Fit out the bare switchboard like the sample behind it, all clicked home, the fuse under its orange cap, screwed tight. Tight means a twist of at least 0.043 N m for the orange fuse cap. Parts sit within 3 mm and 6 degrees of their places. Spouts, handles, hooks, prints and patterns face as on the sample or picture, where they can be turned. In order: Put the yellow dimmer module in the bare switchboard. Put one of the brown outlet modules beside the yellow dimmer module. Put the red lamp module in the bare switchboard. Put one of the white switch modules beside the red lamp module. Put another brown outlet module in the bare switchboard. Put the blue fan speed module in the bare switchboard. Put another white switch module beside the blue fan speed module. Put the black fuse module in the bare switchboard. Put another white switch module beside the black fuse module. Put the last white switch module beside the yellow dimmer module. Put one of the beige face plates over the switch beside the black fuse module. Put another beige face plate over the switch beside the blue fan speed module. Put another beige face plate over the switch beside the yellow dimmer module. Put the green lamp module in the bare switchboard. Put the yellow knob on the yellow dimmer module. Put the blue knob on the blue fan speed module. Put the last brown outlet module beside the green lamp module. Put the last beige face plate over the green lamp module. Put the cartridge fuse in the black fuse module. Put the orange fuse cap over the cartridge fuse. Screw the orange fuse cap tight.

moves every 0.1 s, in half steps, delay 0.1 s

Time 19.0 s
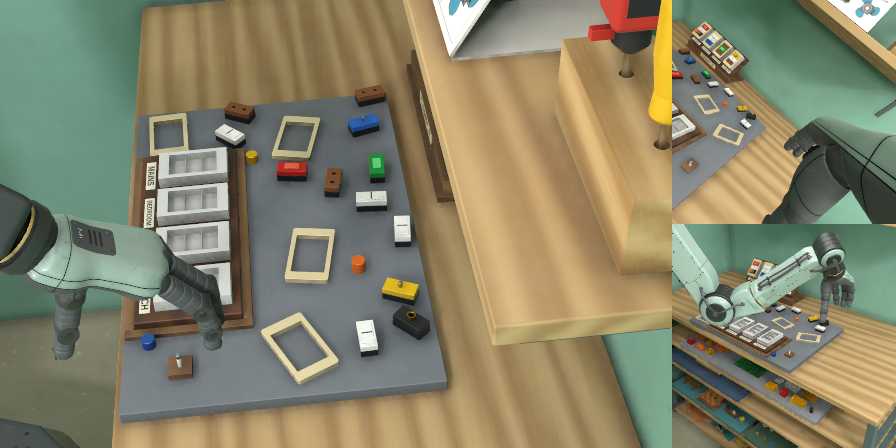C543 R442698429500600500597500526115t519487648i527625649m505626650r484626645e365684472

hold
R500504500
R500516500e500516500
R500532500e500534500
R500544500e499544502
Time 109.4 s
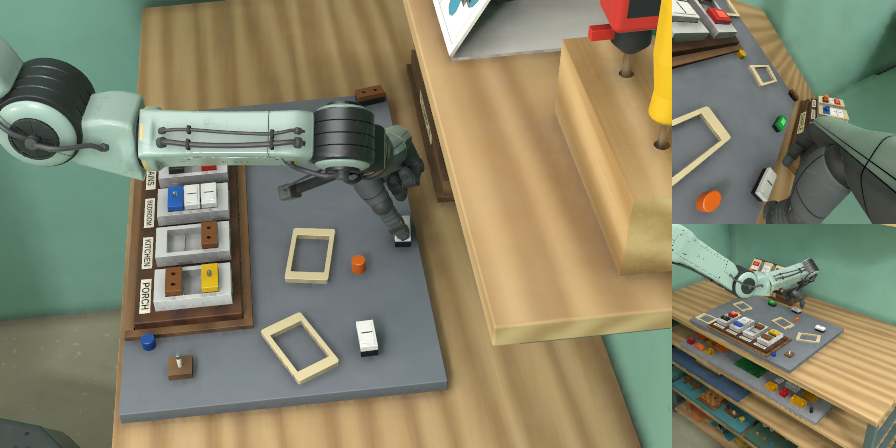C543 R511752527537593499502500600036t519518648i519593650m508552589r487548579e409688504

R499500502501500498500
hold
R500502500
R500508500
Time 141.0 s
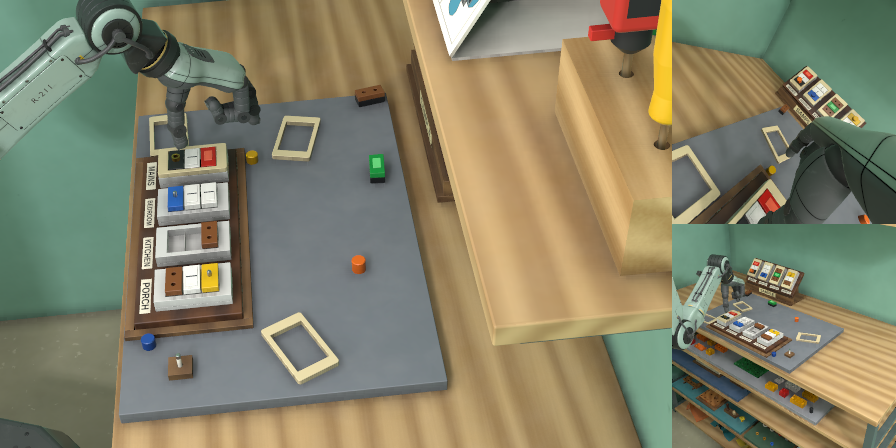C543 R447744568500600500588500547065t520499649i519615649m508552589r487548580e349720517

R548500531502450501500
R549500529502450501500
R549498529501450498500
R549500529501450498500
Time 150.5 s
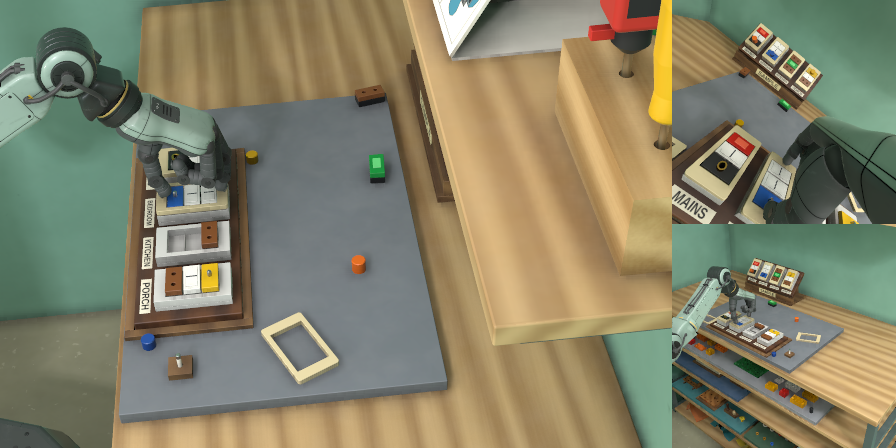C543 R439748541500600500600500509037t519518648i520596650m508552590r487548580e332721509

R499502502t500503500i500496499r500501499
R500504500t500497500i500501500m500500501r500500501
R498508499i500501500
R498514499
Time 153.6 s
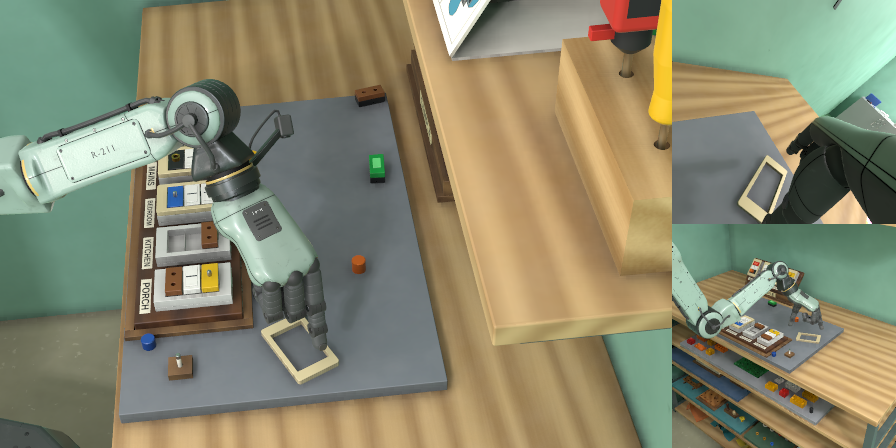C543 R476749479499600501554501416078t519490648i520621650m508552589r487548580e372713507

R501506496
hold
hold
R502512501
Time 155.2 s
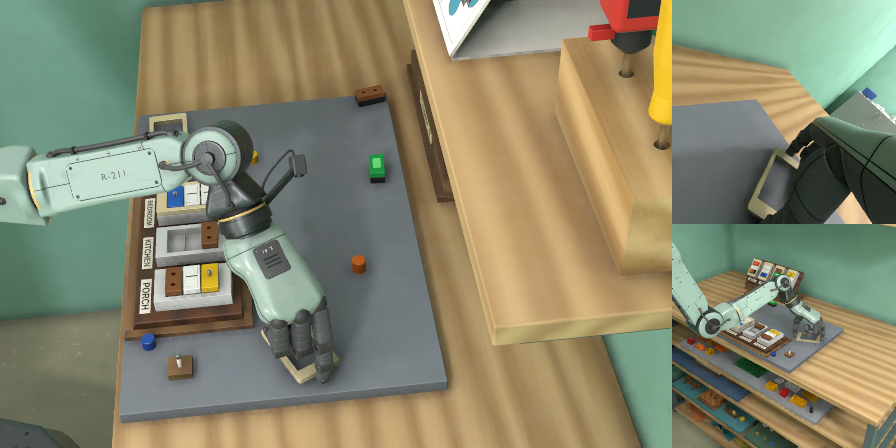C543 R477761478500600500552500414066t519498648i519614650m508552589r487548580e372713507

Rt501513501i501490502r500500496
Rm500500496
Ri501489502m500500496r500500497
R500506500m500500496r500500497
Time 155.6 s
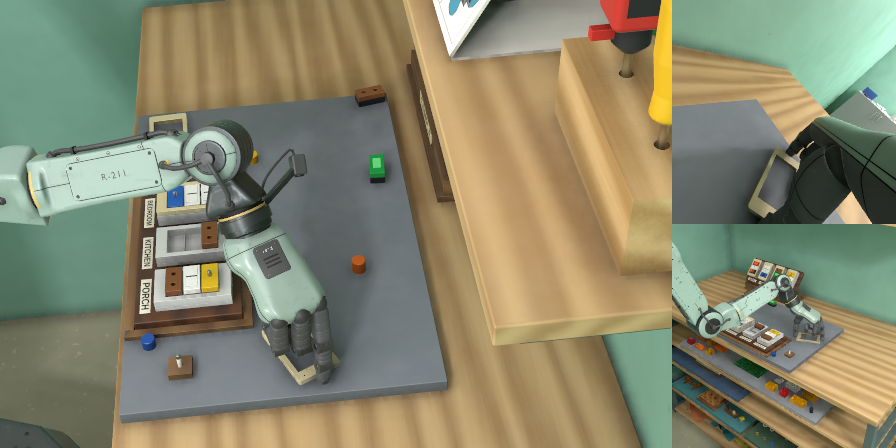C543 R477761478500600500552500414065t519500649i519615650m508553585r487548576e372713507

Rm500500496r500500497
R500502500m500500496r500500497
R497482501500498500500m500500496r500501497
R493454506500492500500
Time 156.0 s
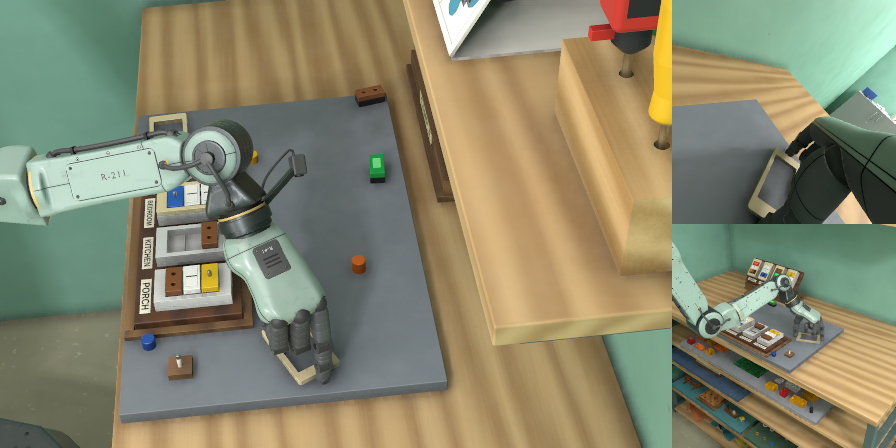C543 R477761478500600500552500414064t520500649i520615651m508553580r487548573e372713507

R477430515500478500500t500511501i500490501m500501497r500501497
R459426525500462500500
R448448532500452500500
R442476536499448502500r500502498
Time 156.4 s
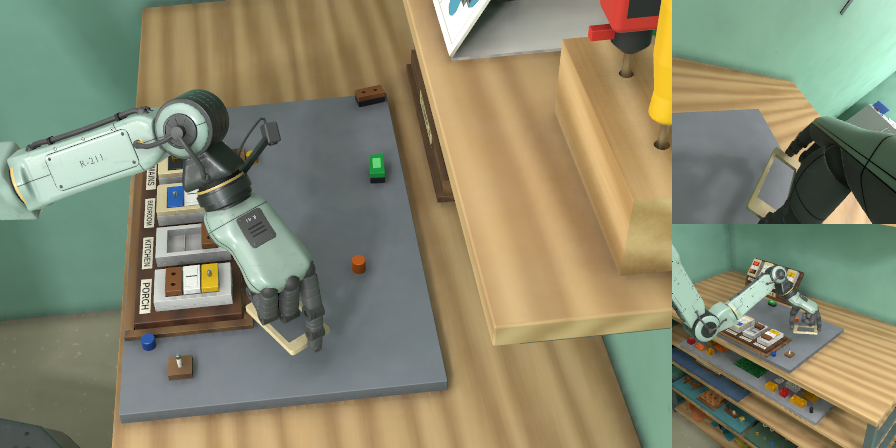C543 R472748481501600500565499424064t520500649i520614651m508553577r487550569e366716507

R442494536501448503500
R442500536502448501500
R441500538502446501500
R439500537502446501500
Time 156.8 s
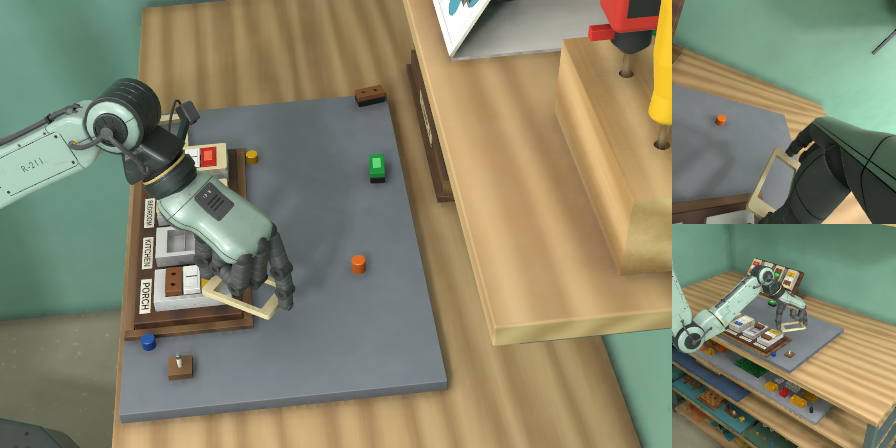C543 R459744489500600499589499455065t520500649i519614650m508554576r487552567e351720507

R441504538502446501500
R444508537502448501500
R453518529502458501500
R466524522502470501500
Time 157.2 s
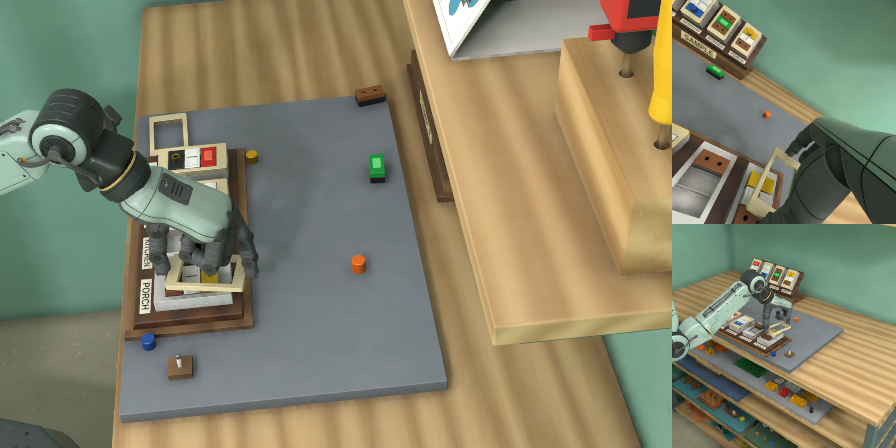C543 R447745498501600500600499495065t520500649i519614650m508554576r487552567e338721508

R483518511502484501500
R495506502
hold
hold
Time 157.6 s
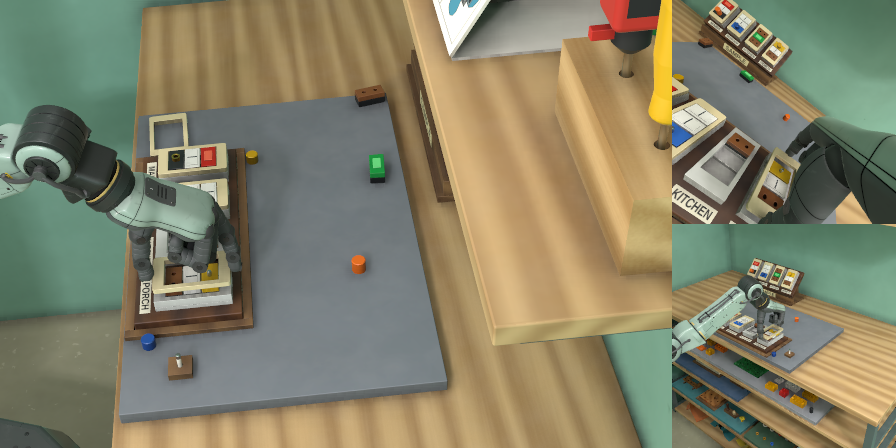C543 R442748501501600500600499509065t520500649i519614650m508554576r487552567e333721509

R500502500497500501500
R498504499495500502500
R498508499
R499510502
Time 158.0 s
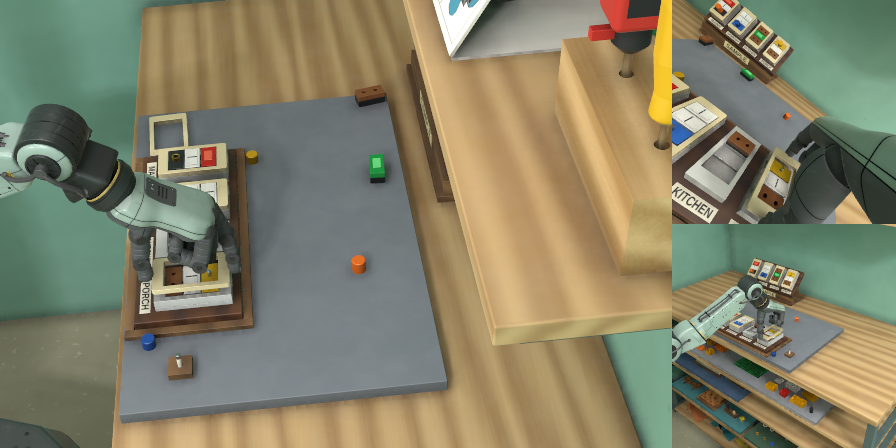C543 R442749500500600498600501509065t520500649i519614650m508554576r487552567e333721509

R499510502
R500510500
R500508500
R500506500
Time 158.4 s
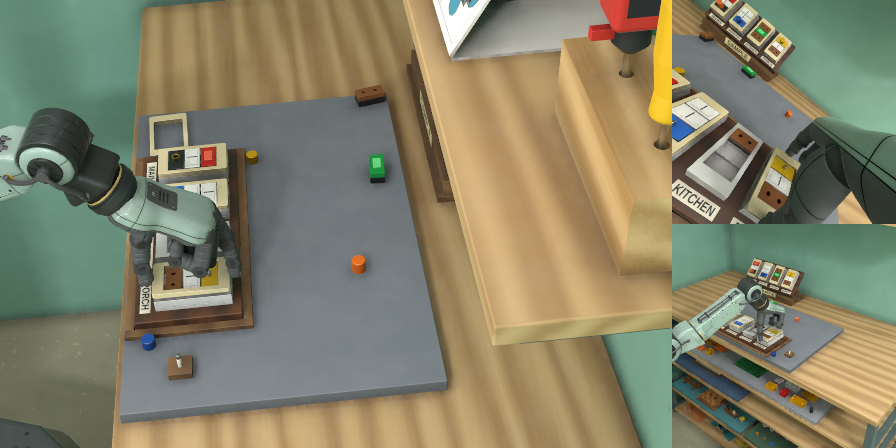C543 R442751501499600498600501509065t520500649i519614650m508554576r487552567e332721509

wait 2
Rt500508500i500492501
Rt500503500i500497500
Rt500499500i500501500
hold
Rt500499500i500501500
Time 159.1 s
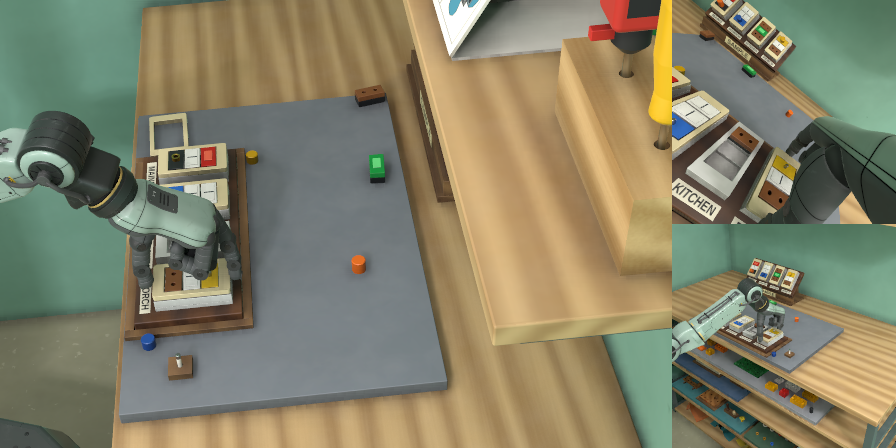C543 R442752501499600498600501509067t519499648i519616650m508554576r487552567e332721509

Rt500499500
Rt500497500i500503500
Rt500497500
Rt500496500m500499503r500499502
Rm500499507r500498506
R500498500i500499500m500498509
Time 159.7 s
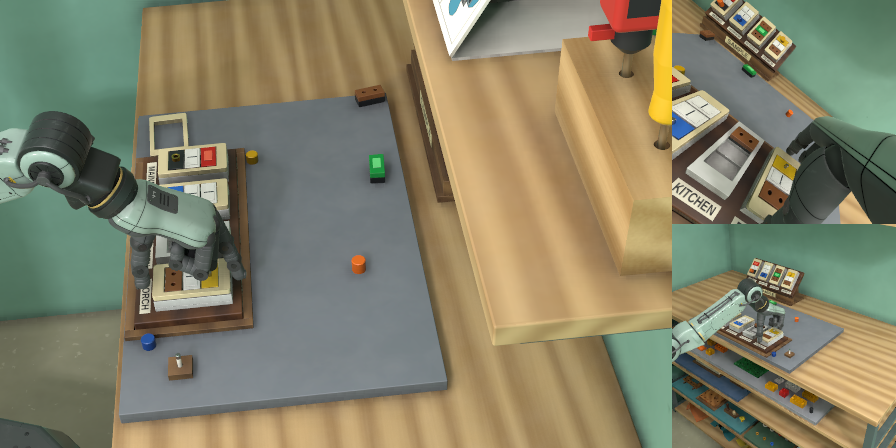C543 R442752501499600498600501509073t519494648i519619650m508553578r487551568e332721509

R500490500m500499508r500499507
R500484500t500503500m500500507r500499508
R502484501t500507500i500497500
R504486500t500510500i500493500
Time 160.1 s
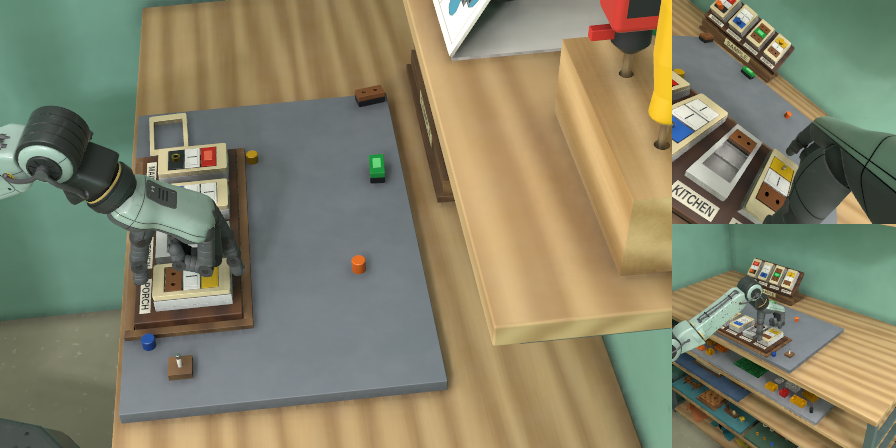C543 R442749501500600498600501509071t519495648i519618650m508552588r487549578e333721509

R504492500t500511500i500490500
Rt500511500i500490500
Rt500511500i500490500
R500500500503500499500t500511500i500489500
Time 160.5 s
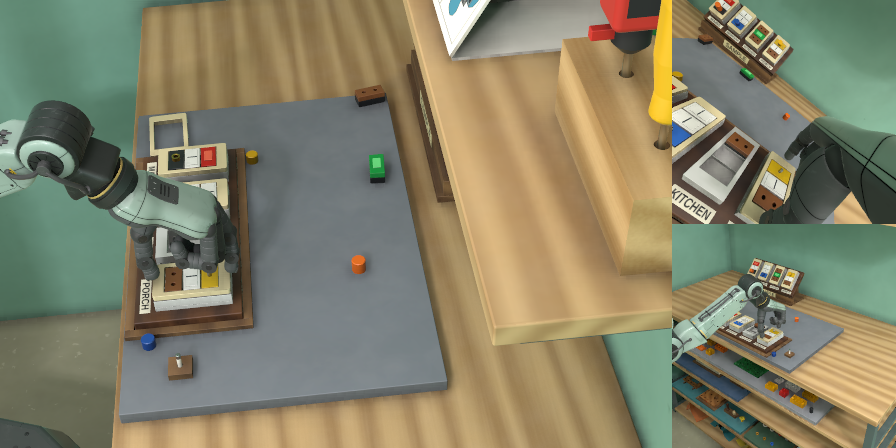C543 R442748501499600498600501509052t520508649i519607650m508552589r487549580e334721509

R500502500t500504500i500489500
Rt500503500i500496500
Rt500502500i500497500
Ri500497500r500500499
Rt500500501i500499500r500499500
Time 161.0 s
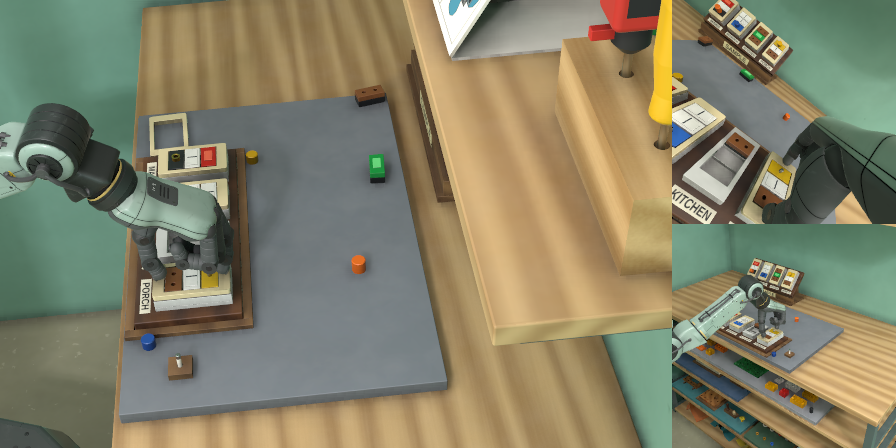C543 R442748501500600499600500509040t520516649i519596650m508552589r487549580e334721509

R500502500t500501500i500498500
Ri500500499
hold
Ri500501500r500501500
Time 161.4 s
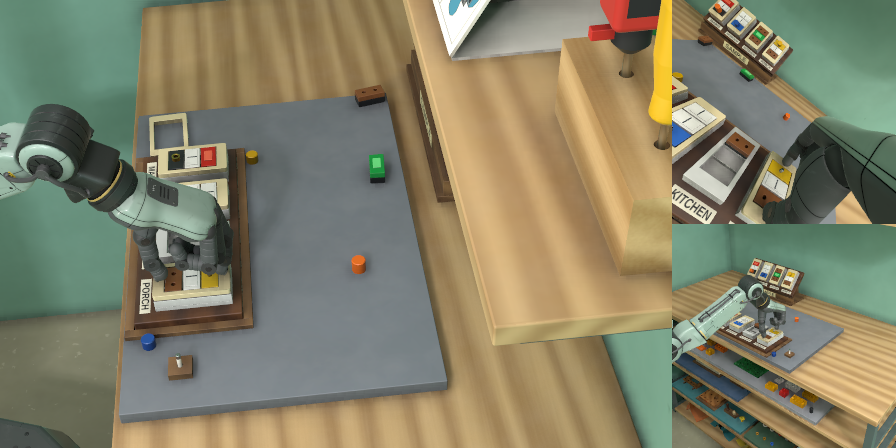C543 R442749501500600499600500509037t519517649i519594650m508552589r487548580e334721509

R500502500
R500504500
R500508500
R498514499502500501500
R498522499
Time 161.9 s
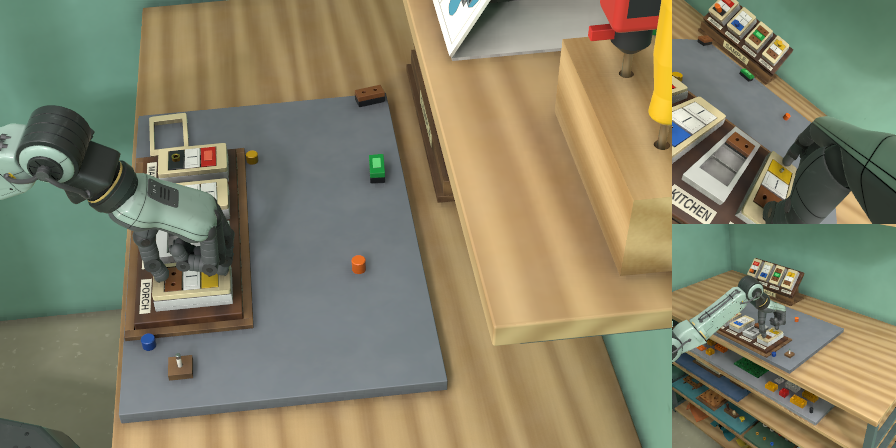C543 R443749501500600499600500509037t519517649i519595650m508552589r487549580e333721509

R498530499
R498536499
R497540501
R497542501
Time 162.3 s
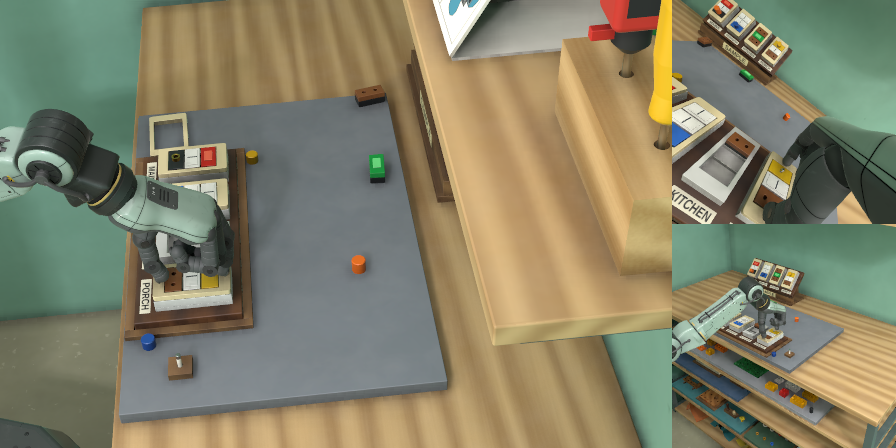C543 R443749501501600500600499509038t520517648i519594650m508552589r487549580e334721509

Rt500502501
hold
Rt500503501
hold
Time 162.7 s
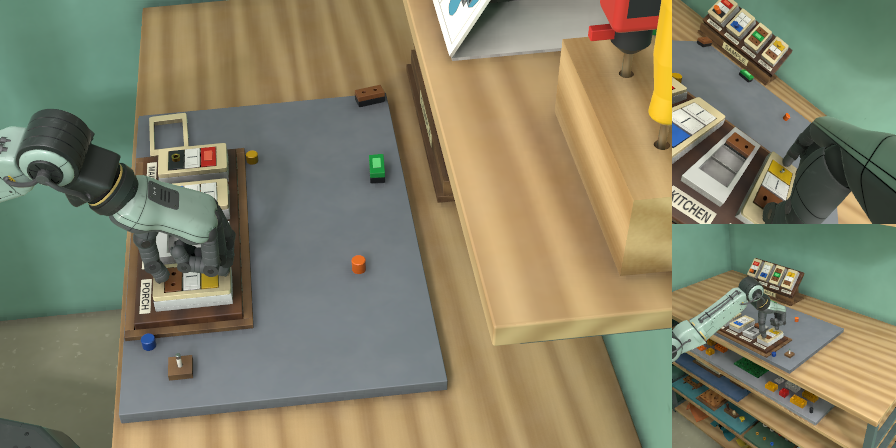C543 R443749501501600500600499509038t519516648i519594650m508552589r487549580e334721509

R496538500i500500501
R500514504497498501500i500497500
R508486512497492501500t501507500i501493500m500500498r500500497
R537472539496474499500t501510499i502489499m500500496r500500496
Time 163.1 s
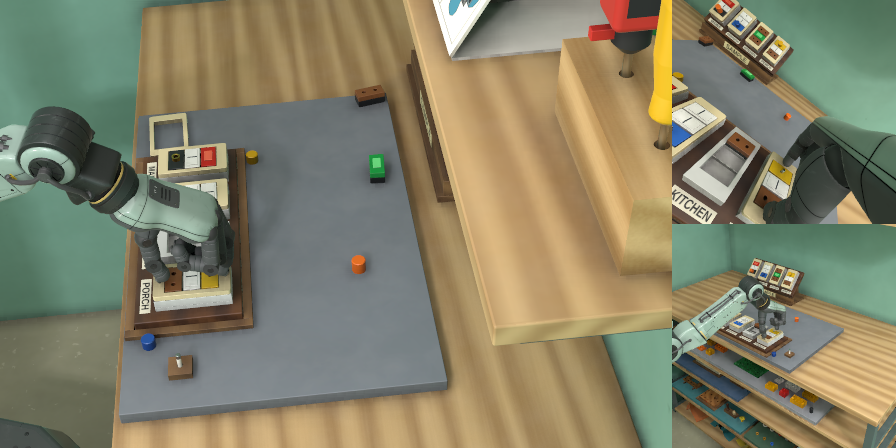C543 R443749501500600500599500510035t519518649i519593650m508552589r487549580e334721509

R561468565493456497500t500499500i500502500m500500501r500499500
R570482575491448497500
R558494562493458497500m500500503r500500503
R529498530499480497500
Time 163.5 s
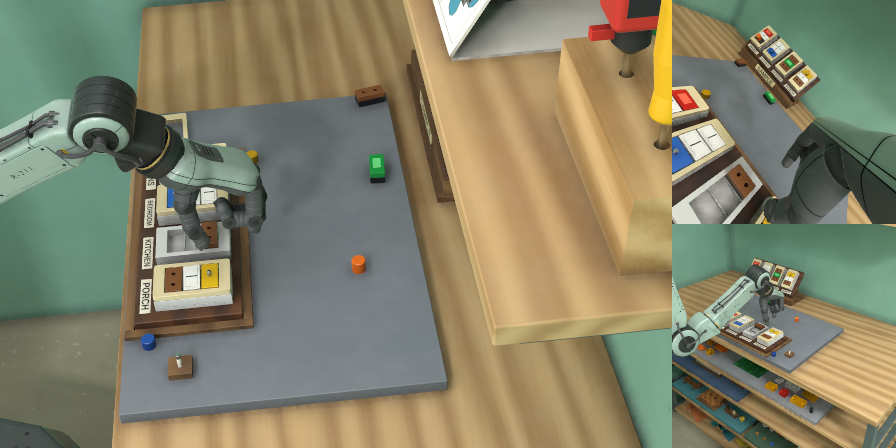C543 R456744514502600494591500540033t519520649i519592650m508552589r487548579e348720508

hold
hold
R498500499500500500500
hold
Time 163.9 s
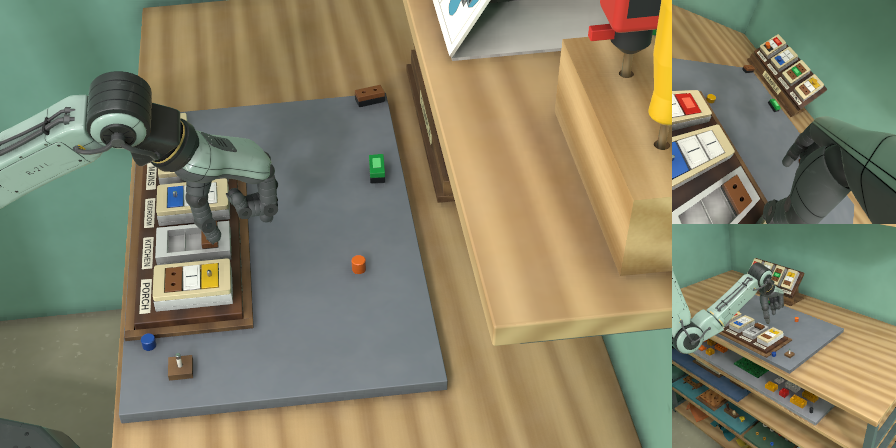C543 R458744516503600494589500545035t519518649i519593650m508552590r487548580e352719508

hold
R514500514498490499500
R532498535497476497500
R550500555495464496500
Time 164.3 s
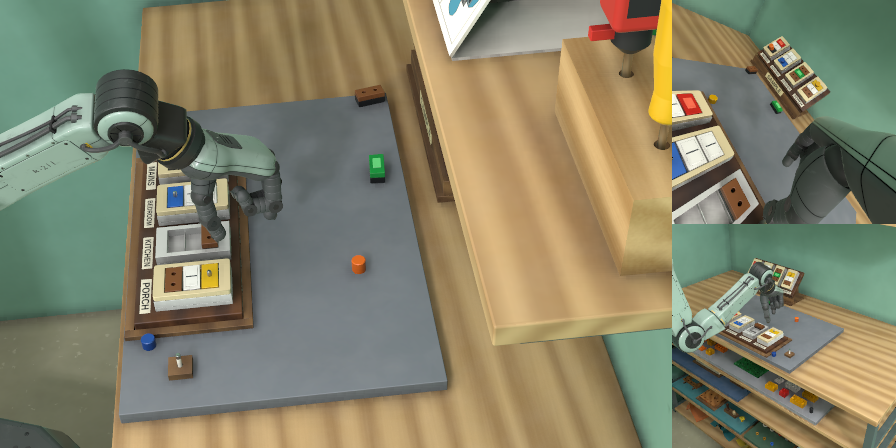C543 R460744519504600493587500550035t519518649i519593650m508552590r487548580e354719508

R563502566493456495500
R568500570494452493500
R568498570496450494500
R568498570496450492500
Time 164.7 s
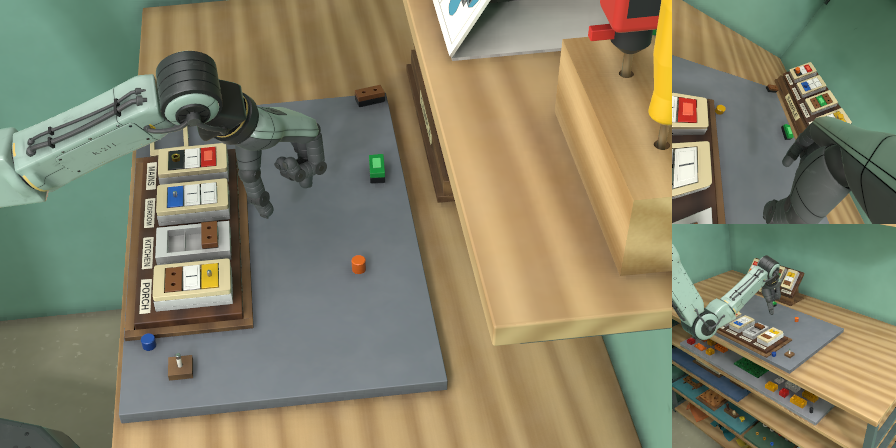C543 R474744533510599490565501576035t519518649i519593650m508552590r487549580e369715510

R568498570497452490500
R566500569499452491500
R565500567499452491500
R557504558498458493500
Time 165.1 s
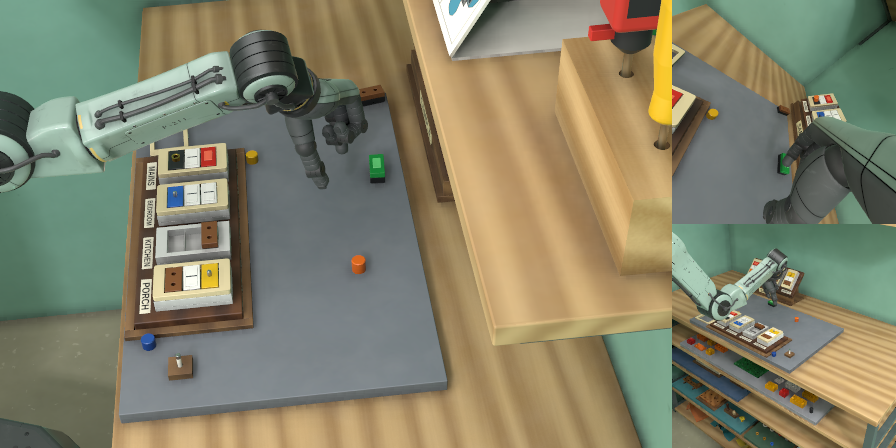C543 R490744548519598493532501595035t519518649i519593650m508552590r487549580e387705514

R546510547500466494500
R541516543500470494500
R536524535500474494500
R527532525502480494500
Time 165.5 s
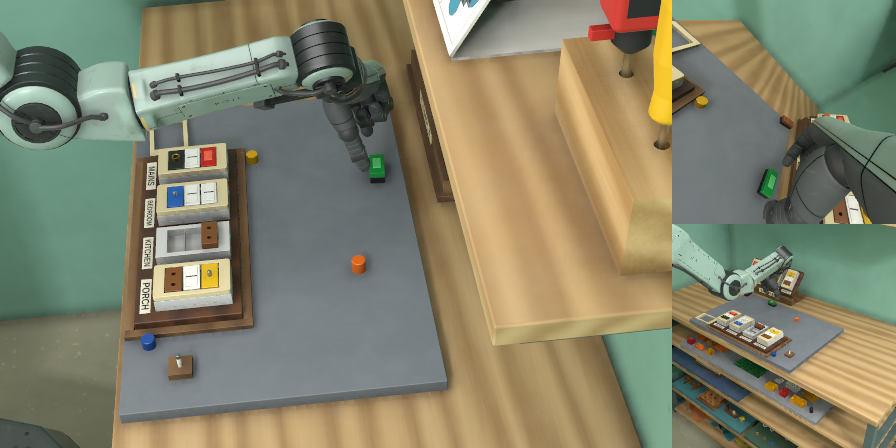C543 R500747559524597498507501600035t519518649i519593650m508552590r487549580e403693518

R513530516501488496500
R504514506
hold
hold
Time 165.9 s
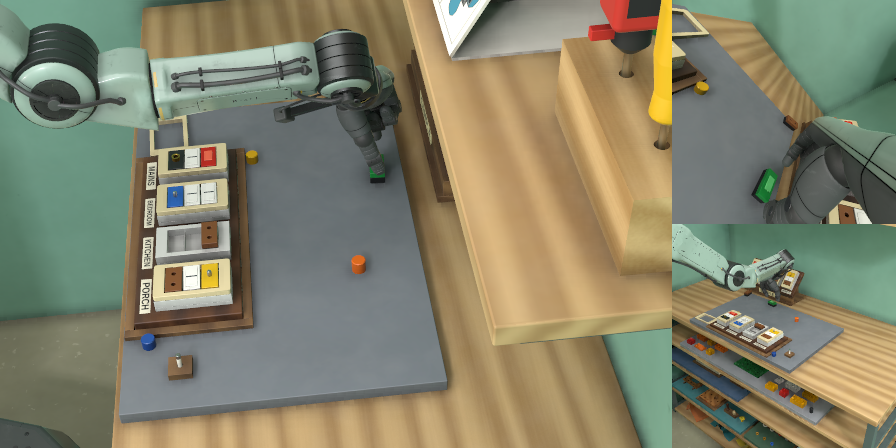C543 R503752562526597500499500600035t519518649i519593650m508552590r487549580e409687520

hold
R501508498
R499516497
R498522499
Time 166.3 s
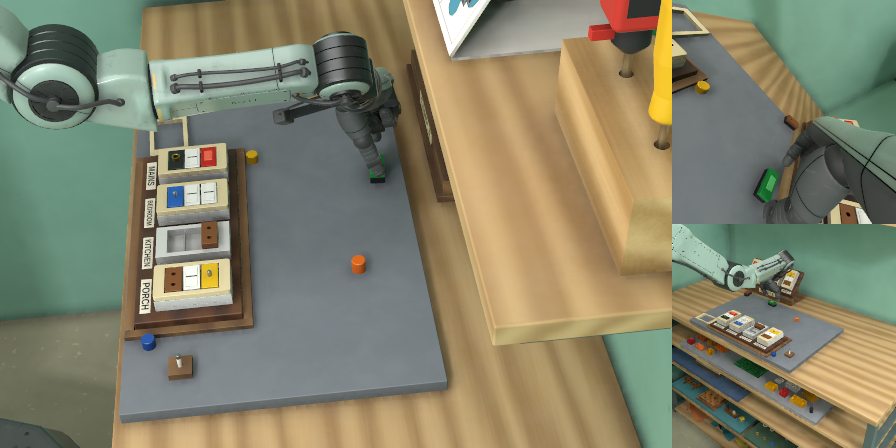C543 R503753562526597500499500600035t519518649i519593650m508552590r487549580e409687520

R498522499
R500518500
R500516500t500504500i500498500
R500512500t500508500i500495500
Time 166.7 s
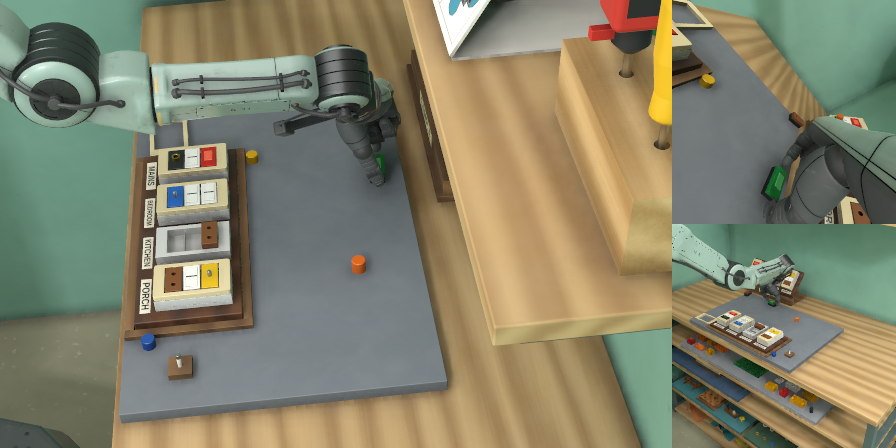C543 R503757562526597500499500600035t519518649i519593650m508552590r487549580e409686520

R500506500t500511500i500492500
Rt500505499i501490500
Rt500504499i500495500
Ri500499500
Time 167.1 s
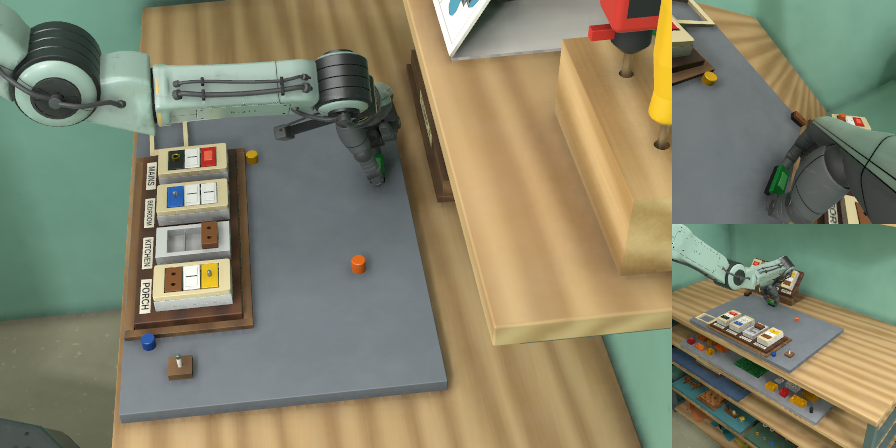C543 R503759562526597500499500600024t519526649i520586650m508552590r487549580e410686520

Rt501508499i501496499m500500498r500500498
Rt501512498i501490498m500499496r500500496
Rt501512498i501488498
R500496500t501513498i501488498m500500496r500500496
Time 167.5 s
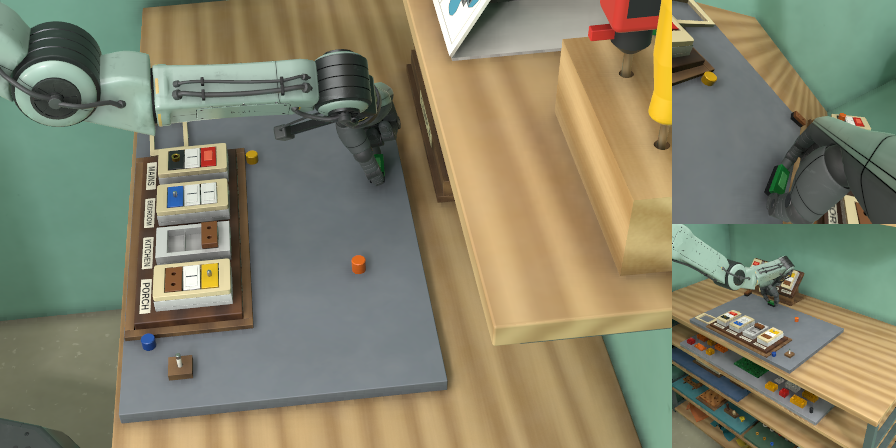C543 R503759562526597500499500600022t520528648i520586650m508552587r487549577e410686520

R498476499i502488498m500500496r500500497
R493454495m500500496r500500497
R480444486m500500496r500500497
R465444479500498500500
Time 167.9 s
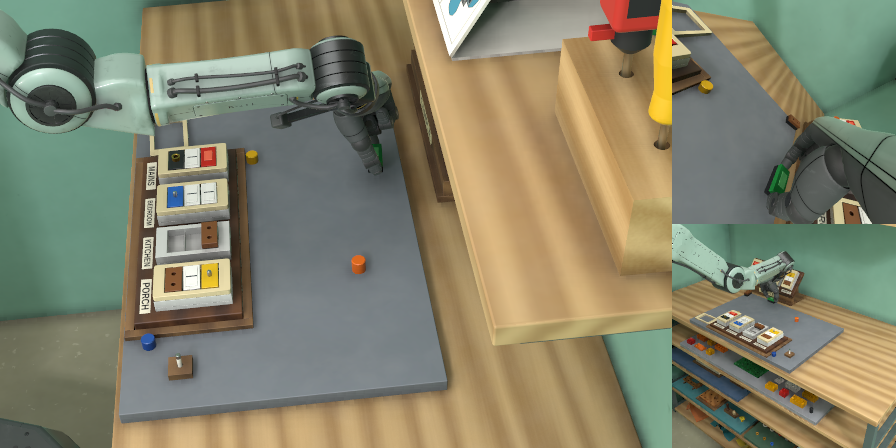C543 R502752561526596500499500600021t520529649i520586650m508551582r487549573e408688519

R457450473m500500496r500501497
R442468461501498503500
R427486449501496503500m500501497r500501497
R415498443499496502500
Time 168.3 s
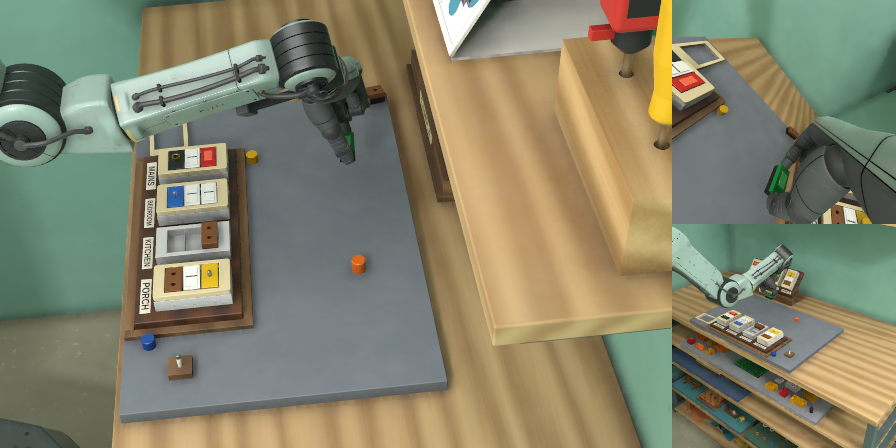C543 R490742554526596501498500600021t520529649i520586650m508551578r487550570e398697516

R406500437499496502500m500502499r500501498
R402502436
R404502436499496502500
R404502436m500501499r499501499
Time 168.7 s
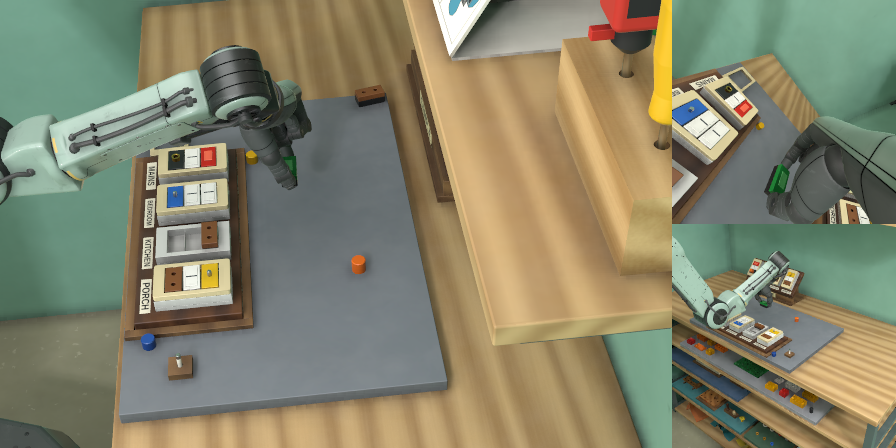C543 R470742540527596501495500600022t520529649i520586650m508553577r487551568e381709510

R404504436499496504500
R405506439499496504500
R409506440499496502500
R430516453
